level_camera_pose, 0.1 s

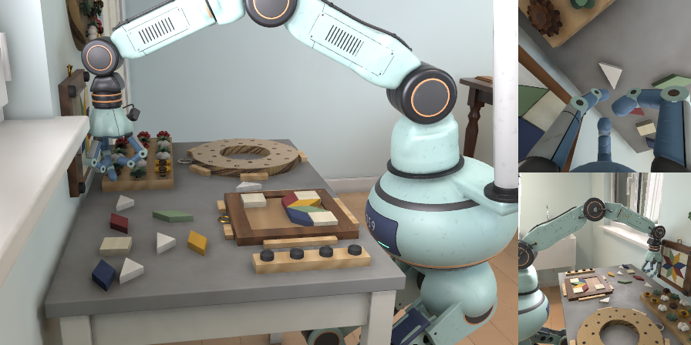R -309 370 1076, 0 100 0, 61 0 -79, 10, tips 0 0 147, 17 10 108, -16 9 108. Base. Camera 443, 0 32 95, 100 -1 0
R423592519500600500561500421010t500500500i500500500m500500500 B500500500

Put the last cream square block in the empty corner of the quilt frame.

R423592519501600500561500421010t500500501
